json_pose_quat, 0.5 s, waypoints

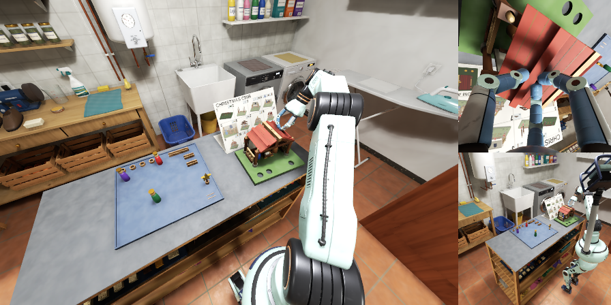R 466 -373 197, 8 43 -90, 9 89 44, 12, tips 0 -17 146, 9 8 144, -9 8 144. Base. Camera 41 171 684, 60 -33 -73, -48 -87 0
{"arm": {"position": [0.466, -0.373, 0.197], "rotation": [0.029, 0.053, 0.973, 0.225], "gripper": 0.012, "thumb": [0.000, -0.017, 0.146], "index": [0.009, 0.008, 0.144], "middle": [-0.009, 0.008, 0.144]}, "base": [0.000, 0.000, 0.000]}

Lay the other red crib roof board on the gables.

{"arm": {"position": [0.466, -0.374, 0.189], "rotation": [0.030, 0.051, 0.972, 0.227], "gripper": 0.001, "thumb": [0.000, -0.012, 0.144], "index": [0.009, 0.005, 0.143], "middle": [-0.009, 0.005, 0.143]}}
